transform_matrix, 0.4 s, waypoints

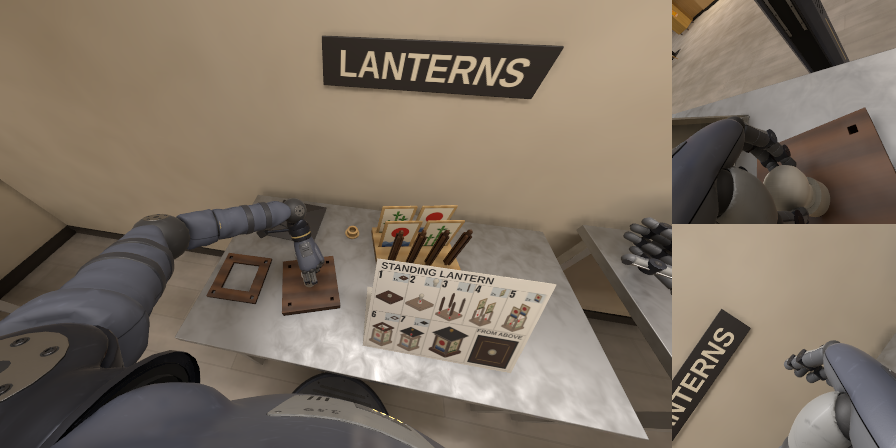R 410 -392 487, 66 75 -2, 75 -66 -8, 96, tips 15 -12 123, 21 106 124, 4 106 125, -13 107 122, -28 104 102. L 439 178 93, 1 -1 -100, 81 58 0, 35, tips 16 -20 124, 24 -69 125, 6 -71 125, -10 -43 56, -22 -42 51. Base. Head 12 50. Camera 125 16 764, 62 13 -77, 21 -98 0
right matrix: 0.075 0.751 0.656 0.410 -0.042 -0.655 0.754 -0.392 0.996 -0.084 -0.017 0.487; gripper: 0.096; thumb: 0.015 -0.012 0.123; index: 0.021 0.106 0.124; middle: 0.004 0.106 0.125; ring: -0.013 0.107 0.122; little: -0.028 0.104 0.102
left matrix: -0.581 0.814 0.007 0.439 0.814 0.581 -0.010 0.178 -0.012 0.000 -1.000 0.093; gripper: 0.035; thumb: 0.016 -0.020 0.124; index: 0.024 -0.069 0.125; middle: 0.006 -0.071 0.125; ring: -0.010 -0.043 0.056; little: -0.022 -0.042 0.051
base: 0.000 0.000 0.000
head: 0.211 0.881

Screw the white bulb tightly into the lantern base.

right matrix: 0.074 0.751 0.656 0.409 -0.043 -0.655 0.755 -0.392 0.996 -0.084 -0.017 0.487
left matrix: 0.251 0.968 0.000 0.439 0.968 -0.251 -0.003 0.178 -0.003 0.000 -1.000 0.094; gripper: 0.021; thumb: 0.013 -0.032 0.122; index: 0.023 -0.064 0.124; middle: 0.006 -0.062 0.123; little: -0.021 -0.042 0.051
head: 0.209 0.881
